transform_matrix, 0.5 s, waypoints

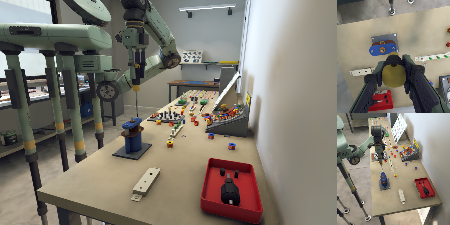R 410 -279 290, 0 0 -100, 48 88 0, 31. Base. Camera 509 -975 331, 3 96 -26, 100 -3 1
matrix: -0.876 0.483 -0.003 0.410 0.483 0.876 0.000 -0.279 0.003 -0.002 -1.000 0.290; gripper: 0.031
base: 0.000 0.000 0.000

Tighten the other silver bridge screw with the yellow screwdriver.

matrix: -0.245 0.970 -0.002 0.410 0.970 0.245 0.003 -0.281 0.004 -0.001 -1.000 0.287; gripper: 0.022
